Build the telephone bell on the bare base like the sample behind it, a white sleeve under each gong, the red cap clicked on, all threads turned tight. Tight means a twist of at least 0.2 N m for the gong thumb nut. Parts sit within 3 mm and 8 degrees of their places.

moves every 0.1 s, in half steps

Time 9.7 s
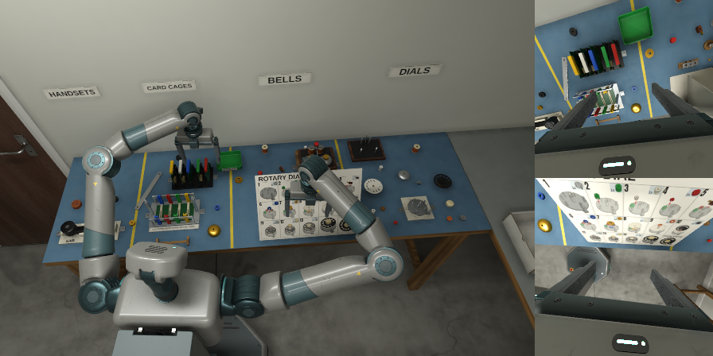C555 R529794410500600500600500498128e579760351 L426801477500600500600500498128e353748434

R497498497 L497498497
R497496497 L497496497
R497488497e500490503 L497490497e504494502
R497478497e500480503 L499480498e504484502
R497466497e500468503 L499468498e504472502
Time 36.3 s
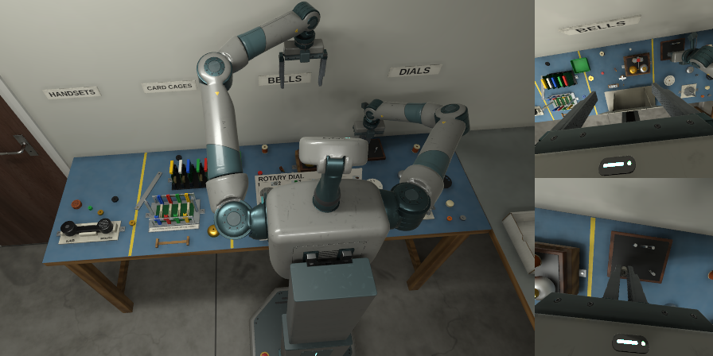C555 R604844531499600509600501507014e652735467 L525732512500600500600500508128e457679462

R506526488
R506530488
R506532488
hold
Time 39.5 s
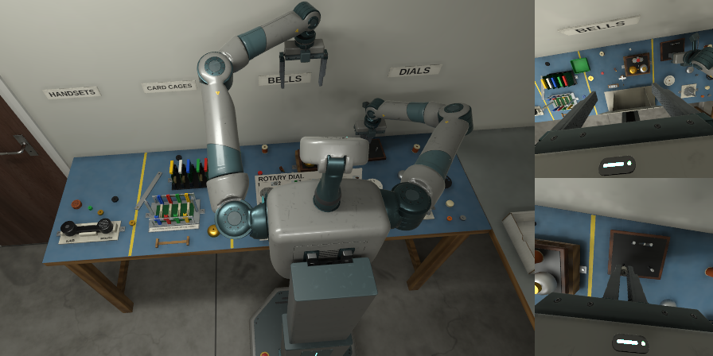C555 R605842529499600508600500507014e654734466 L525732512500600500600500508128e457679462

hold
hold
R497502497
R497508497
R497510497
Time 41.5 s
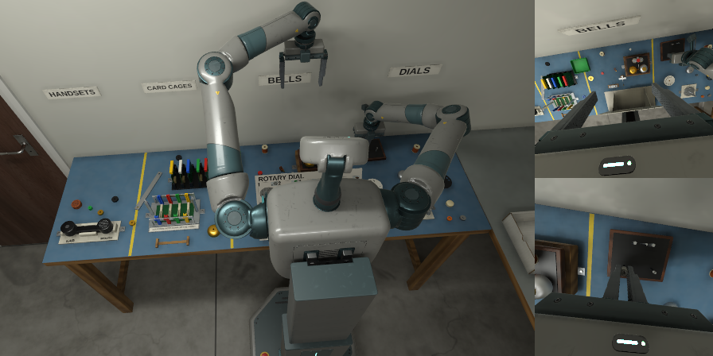C555 R604845529499600508600500507014e653736466 L525732512500600500600500508128e457679462

hold
R499512496
R499524496
R499524496
hold
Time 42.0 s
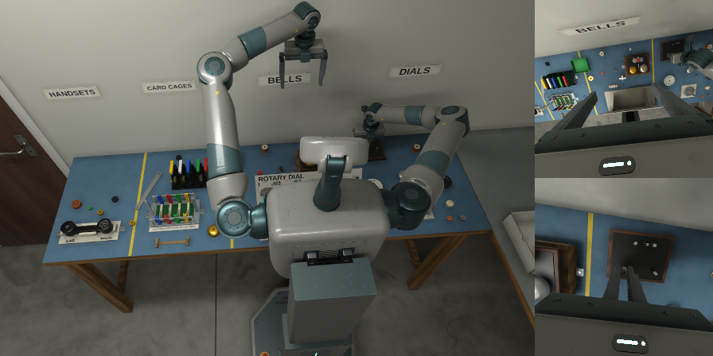C555 R604847529499600508600500508015e652737466 L525732512500600500600500508128e457679462

hold
hold
hold
R499506496
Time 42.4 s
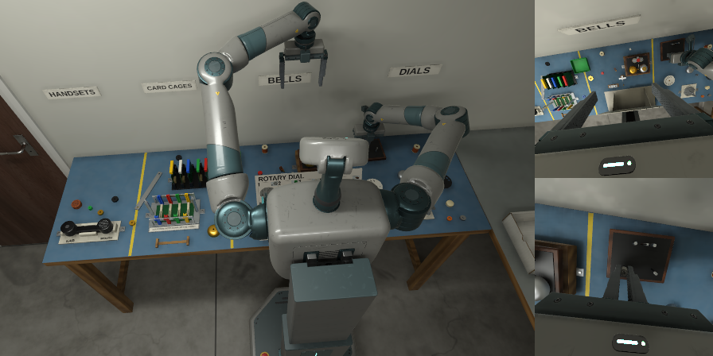C555 R604847529499600509600500508014e652737466 L525732512500600500600500508128e457679462

R499502496
R499500496
hold
hold
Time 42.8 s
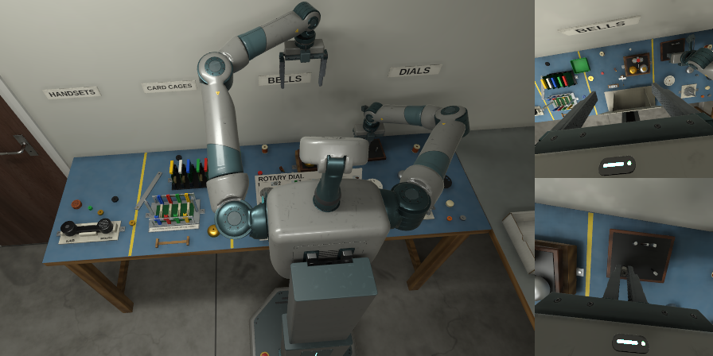C555 R604847529499600508600500508014e652737466 L525733512500600500600500508128e457679462

R497500497
R497506497
R497510497
hold
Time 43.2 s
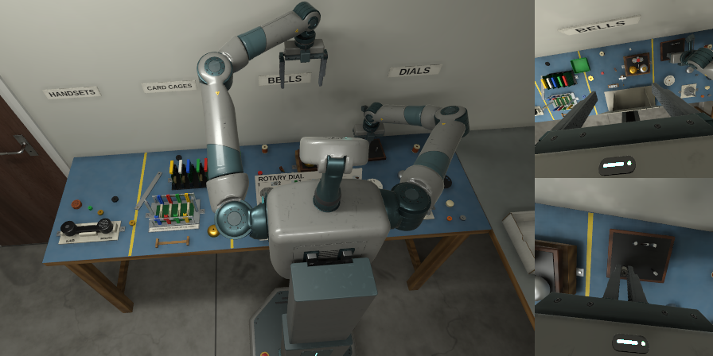C555 R604847529499600508600500508014e652737466 L525732512500600500600500508128e457679462

R499510496
hold
hold
R499506498
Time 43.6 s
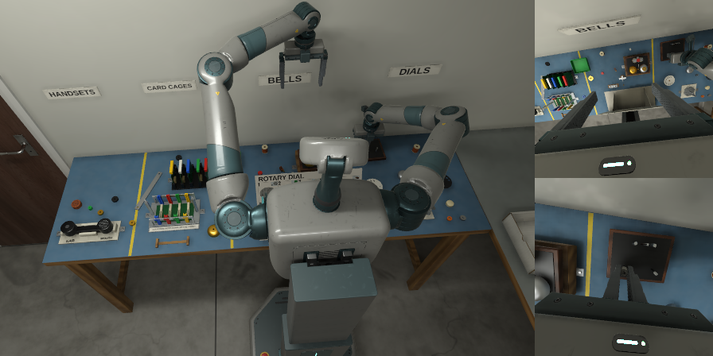C555 R604847529499600509600500508014e652737466 L525732512500600500600500508128e457679462

R499502498
R497500497
hold
R496492495500500500500
